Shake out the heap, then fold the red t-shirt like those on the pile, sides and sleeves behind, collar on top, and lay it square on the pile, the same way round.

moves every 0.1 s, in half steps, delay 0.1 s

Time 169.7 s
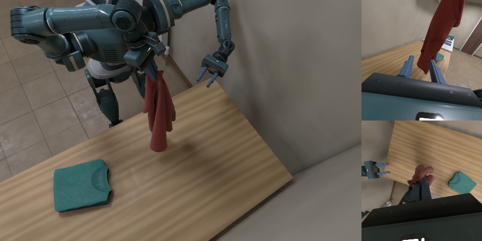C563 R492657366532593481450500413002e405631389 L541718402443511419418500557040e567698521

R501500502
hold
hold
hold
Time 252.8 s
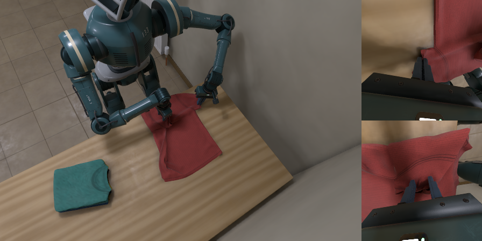C563 R500795399500600501446499584032e432754372 L550797422476597491403476492003e580724498

R528500514
R528500514
R528502514
R529502516
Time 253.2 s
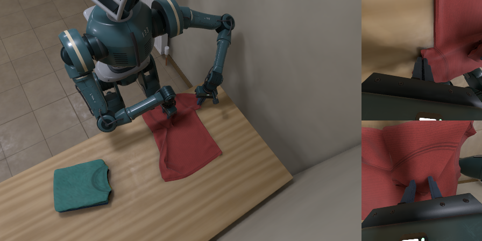C563 R506795402500600501446499584032e438753375 L550797422476597491403476492003e580724498

R528500514
R528500514
R527500512
R524498510499500498500
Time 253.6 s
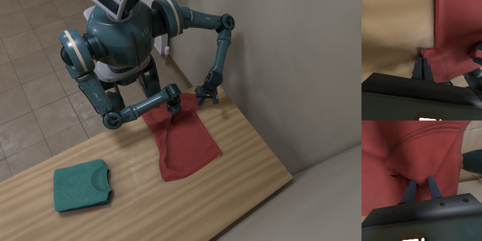C563 R512795405500600501446499584032e444753378 L550797422476597491403476492003e580724498

R521492509
R520484507
R516476505
R514474504
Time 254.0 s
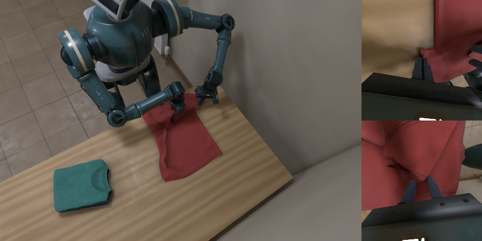C563 R517794407500600500446500584032e448751380 L550797422476597491403476492003e580724498

R510480501
R506486499
R504492500
hold
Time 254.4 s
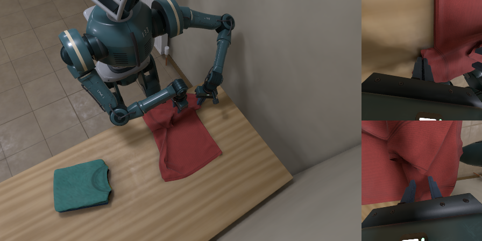C563 R519789407500600500446500584032e451749380 L550797422476597491403475492003e580724498

hold
hold
R496492493498496501504 L500498500
R492484486499492503500 L500494500500498500500
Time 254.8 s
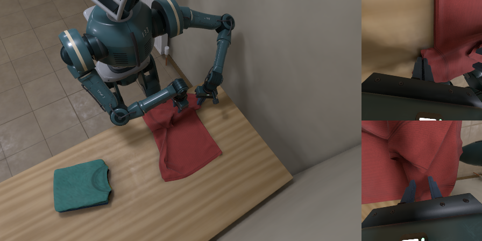C563 R520789407500600500446500584033e451749380 L550797422476597491403475492003e580724498

R490476478497486504500 L497490499499496498500
R488470470497482504500 L497488499
R484464463496478505500 L496486497501496497500
R482464455496474505500 L495484496501496497500
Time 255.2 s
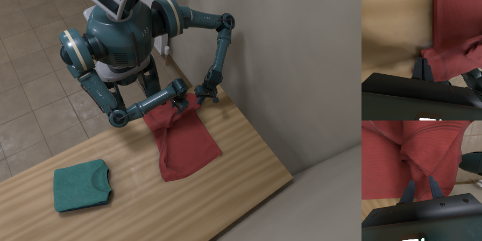C563 R517783402498600498437500578036e451746377 L550795422477597490403476490003e580723498

R481468453496474505500 L495484496498496497500
R480472452496474505500e487456452 L494482497498494497500
R479476447494472506500e486438443 L494482497501494497500
R480482445493472504500e483432445 L493482495503494496500
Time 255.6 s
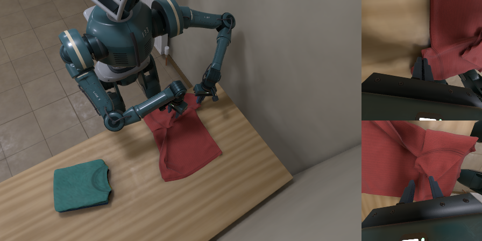C563 R513776392495600494423500564036e449739368 L549791421481597489403479486003e580722498

R478484446493472504500e478440453 L492482493504492495500
R478486444493472504500e475454464 L490482494505492497500
R478486441493472504500e474452466 L489480492505494497500
R480488440493472504500e471454468 L488480491503494496500
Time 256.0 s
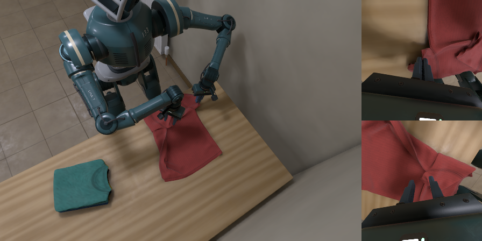C563 R508772380494599488411500545036e444727358 L547787420484598491404482480003e581723496

R482490439493472504500e469466474 L488482491503492496500
R482492439492472502500 L486482492504492495500
R482492439492472502500 L483482491506492494500
R483494438492470502500 L482482489506492494500
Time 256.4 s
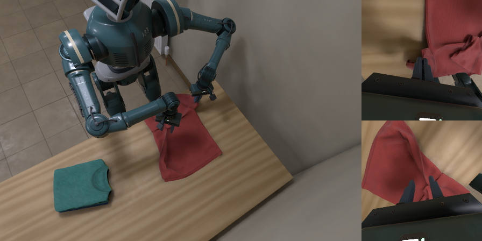C563 R504770367495598481403500526036e437719352 L544783418488599493404486475003e581725492

R486494439492470502500 L482482489507490492500
R489496440493470499500 L481484487507488492500
R489496440493470499500 L479484487508486489500
R489496440493470499500 L478484485508486489500
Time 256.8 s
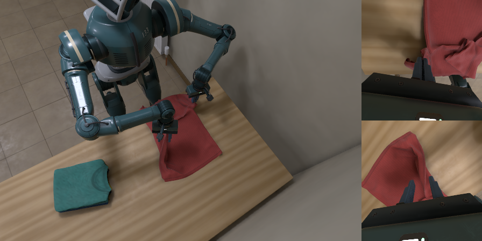C563 R501769353499597475400500503036e430715349 L540779415494600497406493467003e580728484

R492496445493472499500 L478484485506488490500
R494498453493476499500 L479488487505492493500
R496500464495482498500 L483490491506494494500
R497500474497488499500e486506499 L489492492504494495500
